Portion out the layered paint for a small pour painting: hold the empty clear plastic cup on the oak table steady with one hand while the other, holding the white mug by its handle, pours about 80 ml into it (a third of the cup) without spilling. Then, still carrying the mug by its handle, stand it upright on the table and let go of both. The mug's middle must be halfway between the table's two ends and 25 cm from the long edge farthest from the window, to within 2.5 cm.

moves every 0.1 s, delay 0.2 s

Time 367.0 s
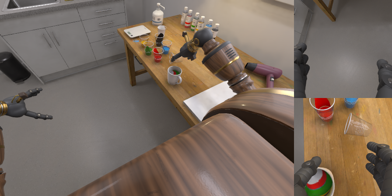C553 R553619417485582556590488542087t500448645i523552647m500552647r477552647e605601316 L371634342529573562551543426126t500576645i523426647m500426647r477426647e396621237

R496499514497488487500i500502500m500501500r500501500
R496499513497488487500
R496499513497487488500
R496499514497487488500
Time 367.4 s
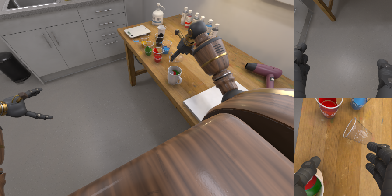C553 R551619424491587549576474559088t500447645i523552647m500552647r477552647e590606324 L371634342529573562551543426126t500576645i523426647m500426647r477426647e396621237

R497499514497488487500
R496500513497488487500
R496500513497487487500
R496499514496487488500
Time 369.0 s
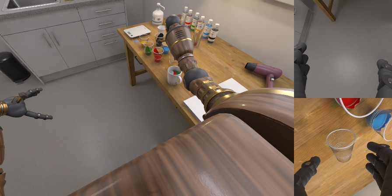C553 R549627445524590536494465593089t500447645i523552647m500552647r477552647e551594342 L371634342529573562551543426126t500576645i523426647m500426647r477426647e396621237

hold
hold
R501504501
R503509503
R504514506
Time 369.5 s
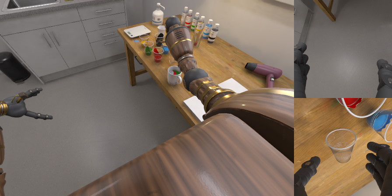C553 R549628446524590536492465593089t500447645i523552647m500552647r477552647e551594342 L371634342529573562551543426126t500576645i523426647m500426647r477426647e396621237

R505519508
R506521509
R506520509
R505518507
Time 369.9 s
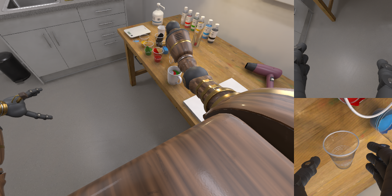C553 R551636448524590536492465593089t500447645i523552647m500552647r477552647e550592343 L371634342529573562551543426126t500576645i523426647m500426647r477426647e396621237

R503514505
R502509503
R501504502
R501502501
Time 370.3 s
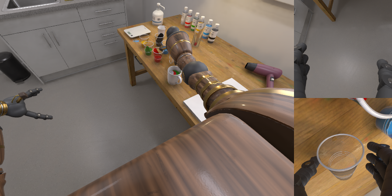C553 R553643451524590536492465593089t500446645i523552647m500552647r477552647e549588345 L371634342529573562551543426126t500576645i523426647m500426647r477426647e396621237

hold
hold
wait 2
Rt500505500i500496500m500497500r500497500
Rt500506500i500495500m500496500r500496500
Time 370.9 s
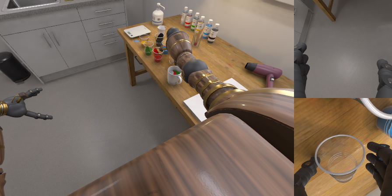C553 R553644452524590536492465593088t500447645i523552647m500552647r477552647e548586346 L371635342529573562551543426126t500576645i523426647m500426647r477426647e396621237

Ri500495500m500496500r500496500
Rt500503500i500495500m500496500r500496500
Ri500495500m500496500r500496500
Ri500495500m500496500r500496500
Rt500502500i500495500m500495500r500495500
Rt500503500i500495500m500495500r500495500
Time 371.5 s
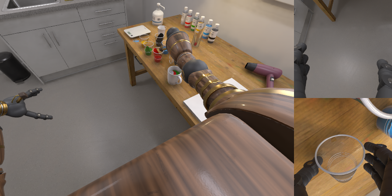C553 R553644452524590536492465593078t500452645i523546647m500547647r477547647e548586346 L371634342529573562551543426126t500576645i523426647m500426647r477426647e396621237

Rt500503500i500495500m500495500r500495500
Rt500503500i500495500m500495500r500495500
Rt500503500i500495500m500495500r500495500
Rt500504500i500495500m500495500r500495500
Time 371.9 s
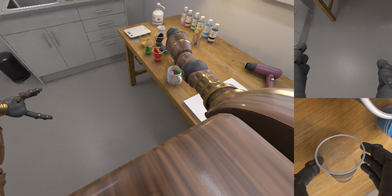C553 R553644452524590536492465593070t500454645i523540647m500541647r477541647e548586346 L371634342529573562551543426126t500576645i523426647m500426647r477426647e396621237

Rt500499500i500495500m500495500r500495500
Rt500499500i500501500m500495500r500495500
Ri500501500m500495500r500495500
Rm500495500r500495500
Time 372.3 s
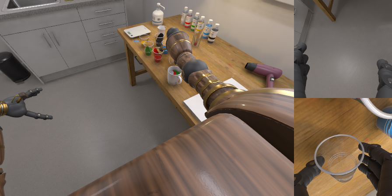C553 R553644452524590536492465593064t500455645i523537647m500536647r477536647e548586346 L371634342529573562551543426126t500576645i523426647m500426647r477426647e396621237

Rm500500499r500495500
Rr500495500
Rm500499500r500499500
Rt500504500i500498500m500497500r500498500
Rt500506500i500497500m500496500r500498499
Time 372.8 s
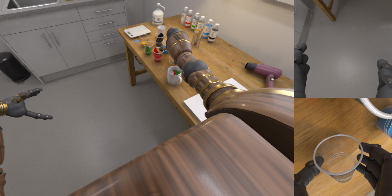C553 R553644452524590536492464593064t500453645i523538647m500534646r477531647e548586346 L371635342529573562551543426126t500576645i523426647m500426647r477426647e396621237

hold
Rt500506500i500497500m500496500r500497499
Rr500496499
hold
Rm500496499
R500497500 L500497499
R500493499e499492500 L500493499e500493500
R500487499e499486500 L500488500e501487500
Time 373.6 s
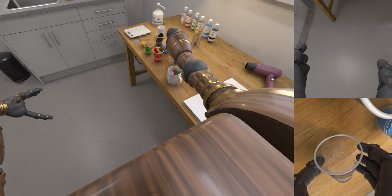C553 R553644452524590536492465593060t500455645i523535647m500533647r477530646e548586346 L371634342529573562551543426126t500576645i523426647m500426647r477426647e396621237

R500483499e499482500 L501483500e501483500
R501480499e499480500 L501480499e500481500
R500476500e500478500 L500476499e499478500
R500472500e500479500 L500472500e498477501
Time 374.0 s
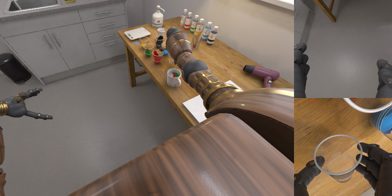C553 R553644452524590536492465593060t500455645i523535647m500532646r477530646e548588346 L371634342529573562551543426126t500576645i523426647m500426647r477426647e396622237

R500475499e500479500 L500475500e499478501
R501478499e500478500 L500478499e500479500
R500479500e499478500 L500479500e500479500
R500478500e499479500 L500478500e500479500
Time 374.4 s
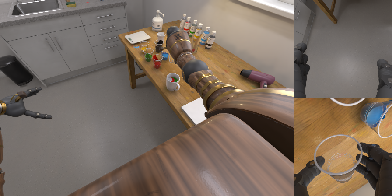C553 R553643452524590536492465593060t500455645i523535647m500532646r477530646e549588346 L371633341529573562551543426126t500576645i523426647m500426647r477426647e396622237

R500478499e500479500 L500478500e500479500
R500478499e500478500 L500478499e500479500
R500478500e499478500 L500478499e500479500
R500478500e499479500 L500478500e500480500
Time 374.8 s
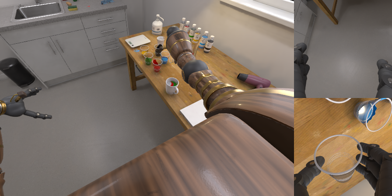C553 R553643452524590536492465593060t500455645i523535647m500532646r477530646e549588345 L371633342529573562551543426126t500576645i523426647m500426647r477426647e396622237

R500480500e500479500 L500480500e500480500
R500480500e500479500 L500480500e500480500
R500479499e500480500 L500479500e500480500
R500479499e500479500 L500479500e500480500
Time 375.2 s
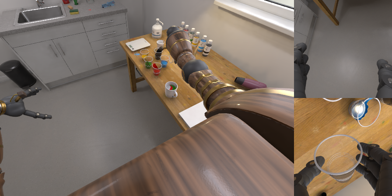C553 R553643452524590536492465593060t500455645i523535647m500532646r477530646e549588346 L371633341529573562551543426126t500576645i523426647m500426647r477426647e396622237

R501480499e500479500 L500480499e500480500
R501479500e500479500 L501479499e500480500
R500479500e500479500 L500479500e500480500
R500478500e499479500 L500479500e500480500
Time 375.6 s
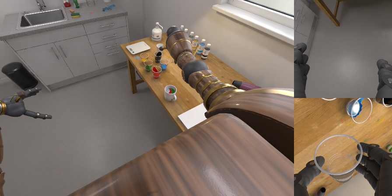C553 R553643452524590536492465593060t500455645i523535647m500532646r477530646e549588346 L371633341529573562551543426126t500576645i523426647m500426647r477426647e396622237

R500479499e499479500 L500480500e500480500
R500480499e499479500 L500480499e500480500
R500482499e499479500 L500482499e501480499
R500486500e499480501 L500486500e501483499
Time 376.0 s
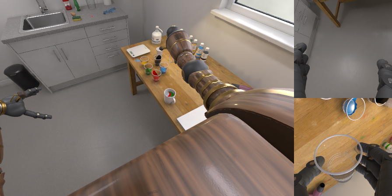C553 R553643452524590536492465593060t500455645i523535647m500532646r477530646e549588346 L371633342529573562551543426126t500576645i523426647m500426647r477426647e396622237

R500491500e499486501 L501491500e501489500
R500496500
R500498500 L500498500
hold
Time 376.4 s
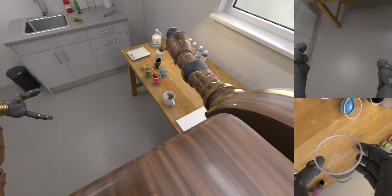C553 R553644452524590536492465593060t500455645i523535647m500532646r477530646e548586346 L371635342529573562551543426126t500576645i523426647m500426647r477426647e396622237

hold
hold
R496499500501500501500 L504498502501499499500t500493500i500507500m500507500r500507500
R489500500502500502500 L509497505502499497500t500488500i500512500m500512500r500512500
R480502500503501504500 L515498509503498494500t500488500i500512500m500512500r500512500
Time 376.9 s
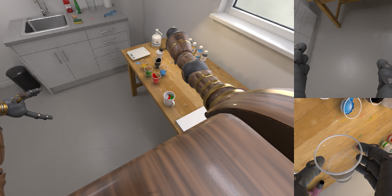C553 R553644452524590536492465593060t500455645i523535647m500532646r477530646e548587345 L371635342529573562551543426126t500576645i523426647m500426647r477426647e396621236

R473502500504501505500 L521498514503497492500t500490500i500511500m500511500r500511500
R464502499505501507500 L528497518504496490500t500493500i500510500m500510500r500510500
R456503497505501510500 L533496521505496487500t500494500i500504500m500504500r500504500
R452503495505501511500 L537495522506496485500t500494500i500504500m500504500r500504500
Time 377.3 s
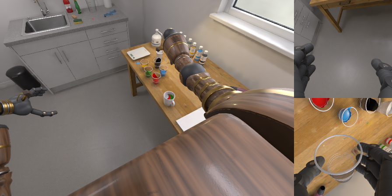C553 R545645452520589540495460592060t500455645i523535647m500532646r477530646e546590344 L378634346532568565557541429107t500564645i523439647m500439647r477439647e400623238

R450502492506501512500 L538493523506495484500t500499500i500501500m500501500r500501500
R450501490505501513500 L539493523505495484500t500493501i500507500m500507500r500507500
R451501488504501514500 L539492523505496484500t500498499i500502500m500502500r500502500
R451500485504501514500 L540492524505497483500t500499499
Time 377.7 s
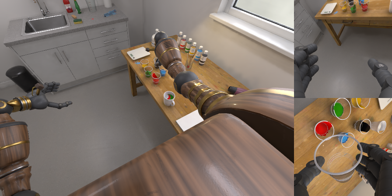C553 R524646450506588547504452588060t500455645i523535647m500532646r477530646e541597339 L394631356541555573570532436095t500558646i523445647m500445647r477445647e409627242

R452499483504501514500 L540492525505497483500t500489500i500505500m500505500r500505500
R452497481503501515500 L539491523505497484500t500500499i500499500m500499500r500499500
R453495479502501516500 L536491521504497485500t500495500i500502500m500502500r500502500
R455493476501501516500 L531492517503498487500t500504500i500497500m500497500r500497500
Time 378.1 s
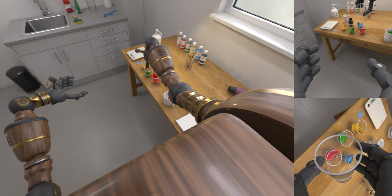C553 R504647445491585552514449585060t500455645i523535647m500532646r477530646e536606333 L409628365548540578579519441090t500555645i523448647m500448647r477448647e422629248

R456492474500501516500 L524492513502499490500t500503500
R457491473499502517500 L517494508501499493500
R459489472499502517500 L510496505501499495500
R461487470499501517500 L505498502
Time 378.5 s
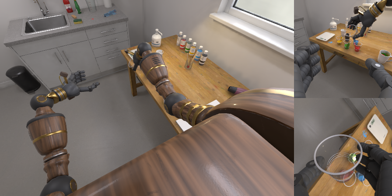C553 R480644434470578555530453583060t500455645i523535647m500532646r477530646e531614325 L426624375553524582584503445088t500553646i523448647m500448647r477448647e432629252

R464485469498501518500
R467483468497502518500
R469482468497502518500
R472481468496501518500
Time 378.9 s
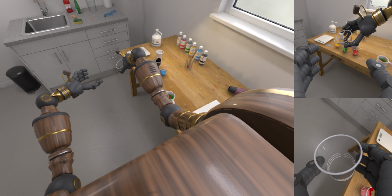C553 R462638421452569555543465583060t500455645i523535647m500532646r477530646e527621315 L429623376553521582584500446089t500554645i523447647m500447647r477447647e434629253

R475480468496501517500
R479478469496501517500
R483479472495501516500
R487481477496501513500
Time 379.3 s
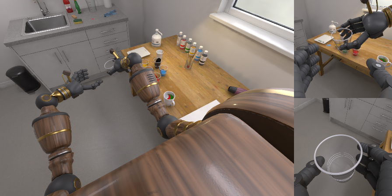C553 R449629407436556553553482583060t500455645i523535647m500532646r477530646e524626305 L428623376553521582584500446089t500555645i523447647m500447647r477447647e434629253

R491485481497501511500
R494489487498501508500 L500500500
R497493492498500505500
R499496496
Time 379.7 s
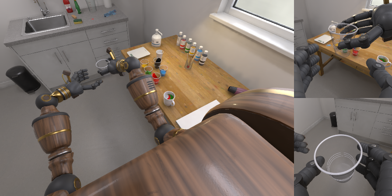C553 R443621396427545551557499582060t500455645i523535647m500532646r477530646e521630297 L428623376553521582584500446089t500555645i523447647m500447647r477447647e434629253

R500499499
hold
hold
L503500504t500494500i500503500m500503500r500503500
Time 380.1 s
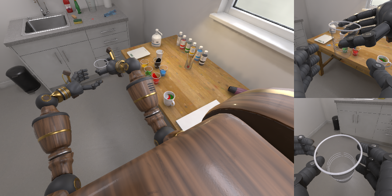C553 R442619394425543551557503582060t500455645i523535647m500532646r477530646e521630295 L428623376553521582584500446089t500555645i523447647m500447647r477447647e434629253

L506502510i500504500m500504500r500504500
L510504517
L513505522i500504500m500504500r500504500
L514505524i500504500m500504500r500504500
L514505522i500504500m500504500r500504500
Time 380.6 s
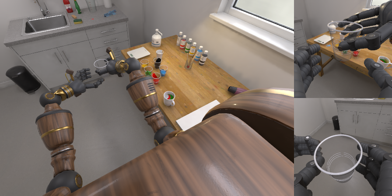C553 R442619394425543551557503582060t500455645i523535647m500532646r477530646e521630296 L431624381553521582584500446082t500550645i523450647m500450647r477450647e436627256

L512504517t500498500i500504500m500504500r500504500
L508502512t500497500i500505500m500505500r500505500
L504501506i500505500m500505500r500505500
L502500503t500497500i500505500m500505500r500505500
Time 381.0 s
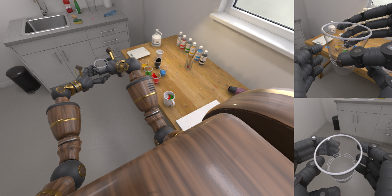C553 R442619394425543551557503582060t500455645i523535647m500532646r477530646e521630295 L437627390553521582584500446077t500549645i523454647m500454647r477454647e438623263

Lt500497500i500505500m500505500r500505500
Lt500497500i500505500m500505500r500505500
Lt500496500i500505500m500505500r500505500
Lt500496500i500505500m500505500r500505500
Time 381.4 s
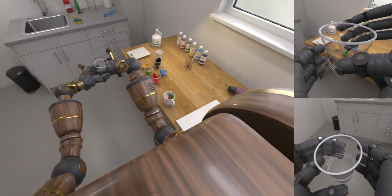C553 R442619394425543551557503582060t500455645i523535647m500532646r477530646e521630295 L438627392553521582584500446069t500546645i523460647m500460647r477460647e439622265

Lt500496500i500505500m500505500r500505500
Lt500496500i500505500m500505500r500505500
Lt500495500i500500499m500505500r500505500
Lm500505500r500505500
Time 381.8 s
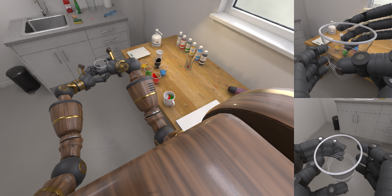C553 R442619394425543551557503582060t500455645i523535647m500532646r477530646e521630295 L438627392553521582584500446060t500542645i523465647m500465647r477465647e439622265

Lt500500499m500501500r500506500
Lr500506499
Lr500506499
Lt500497499m500502499r500501499
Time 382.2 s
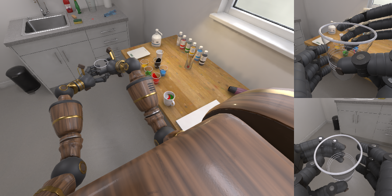C553 R442619394425543550557503582060t500455645i523535647m500532646r477530646e521630295 L438627392553521582584500446055t500540645i523464646m500468647r477471647e439622265

Lt500493500i500503500m500504499r500501500
hold
Lr500502500
Lm500504499r500503499
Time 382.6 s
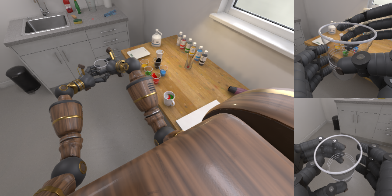C553 R442619394425543550557503582060t500455645i523535647m500532646r477530646e521630295 L438627392553521582584500446055t500541645i523464646m500468647r477472647e439622265

L500499499
hold
L500499499
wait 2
Rt500503500m500498500r500499500
Rt500501500i500501500m500500501r500499500
Rt500498500i500502500m500502500r500502500
Rt500497500i500503500m500503500r500503500
Rt500496500i500504500m500504499r500504500
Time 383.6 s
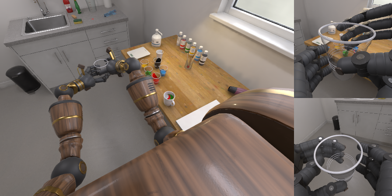C553 R442619394425543550557503582061t500455645i523535647m500533647r477530646e521630295 L438627392553521582584500446053t500539645i523465646m500468647r477472646e439622265

Rt500492500i500511500m500512500r500512500
Rt500487500i500516500m500518500r500520500
Rt500491500
Rt500496500r500512500
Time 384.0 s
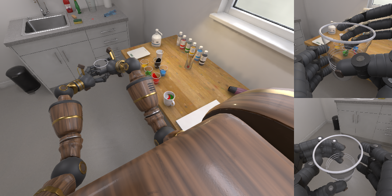C553 R442619394425543550557503582067t500452645i523538647m500536646r477533646e521630295 L438627392553521582584500446053t500539645i523465646m500469646r477473646e439622265

Rt500502500
hold
hold
hold
